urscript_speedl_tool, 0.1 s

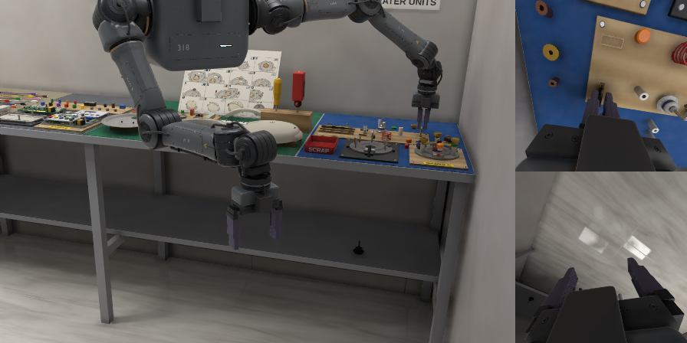R 4 534 1059, 0 100 0, -86 0 -50, 94. L 625 486 1912, -1 100 0, -97 -1 26, 13. Base. Camera 531, 1 34 94, 100 -2 0

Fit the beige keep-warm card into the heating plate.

speedl(in_tool([0.000, 0.000, 0.000, 0.00, 0.00, 0.00]), a=5) # right
rq_move(0) # right
speedl(in_tool([-0.003, 0.002, 0.034, 0.00, 0.00, 0.00]), a=5) # left
rq_move(220) # left
set_base([0.000, 0.000, 0.00])
